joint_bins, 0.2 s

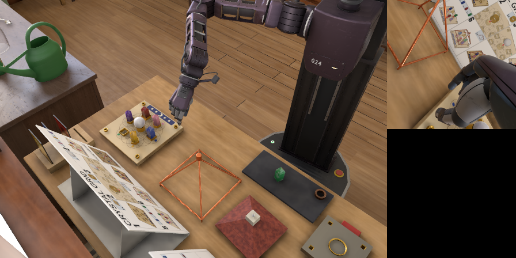R joints 109 73 -119 111 61 -45 36, 514 -314 101, 10 -11 -99, 97 22 7, 20, tips 12 16 104, 13 62 105, 5 37 62, -8 34 55, -18 32 50. Torso joints 572. Base. Camera 1073 186 881, -52 -42 -75, -59 81 -5

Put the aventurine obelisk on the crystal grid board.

126 113 128 144 113 126 139 65 128 128 128 128 128 128 128 128 128 128 128 128 128 128 128 128 128 128 128
